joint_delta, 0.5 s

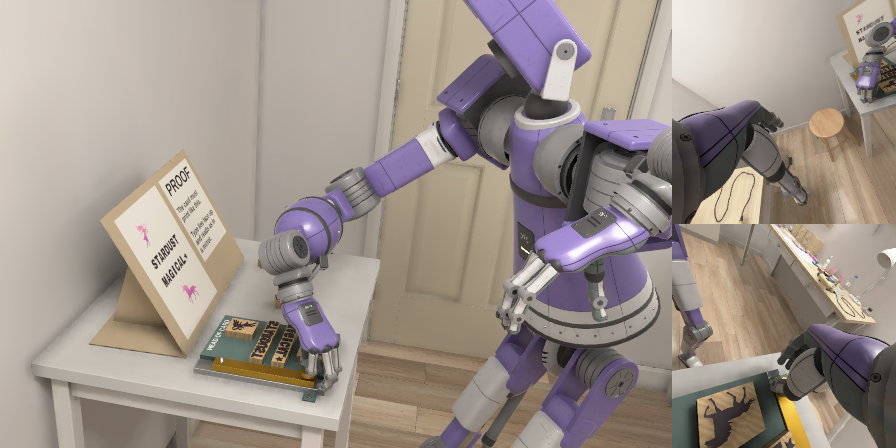R joints 66 26 -63 86 83 -71 -61, 420 -4 37, -1 -1 -100, -27 96 0, 24, tips 24 34 122, 24 73 126, 7 72 125, -10 41 66. L joints 109 122 -60 141 105 -71 13, 267 359 364, 0 0 -100, -98 17 0, 96, tips 15 12 123, 21 -106 124, 4 -106 125, -13 -107 122. Torso joints 476. Base. Camera 746 892 747, -32 -86 -40, -94 32 8

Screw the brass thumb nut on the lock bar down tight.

R502511508496510496477510t479490501i500500500m500500500r500500500 L500500501501499500502500i500500500m500500500 B500500500
